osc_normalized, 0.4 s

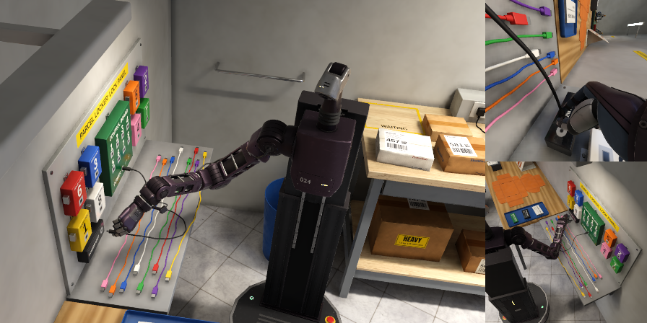R 370 -595 949, 13 -73 -68, 98 18 0, 2, tips 12 29 104, 14 49 106, 5 38 53, -8 36 47, -18 35 43. Base. Camera 1429 54 2152, -79 -18 -59, -28 96 8

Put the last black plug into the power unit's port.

[-0.009, -0.004, -0.005, 0.000, 0.000, 0.000, 1.00, 0.000, 0.000, 0.000, 0.000, 0.000, 0.000, 0.000, 0.000, 0.000, 0.000, 0.000, 0.000, 0.000, 0.000, 0.000, 0.000, 0.000, 0.000]
